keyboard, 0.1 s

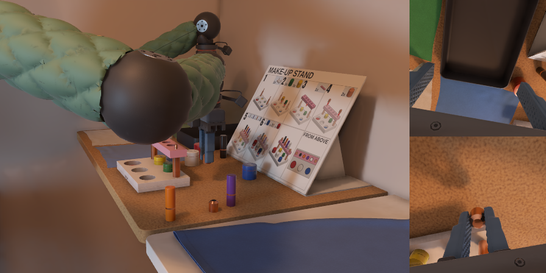R 6 286 1061, 0 100 0, 39 0 -92, 19. L 6 180 1469, 0 100 0, 39 0 -92, 110. Base. Camera 354, 0 22 98, 100 0 0

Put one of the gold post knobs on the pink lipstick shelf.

R> a1 r17 w1 x19
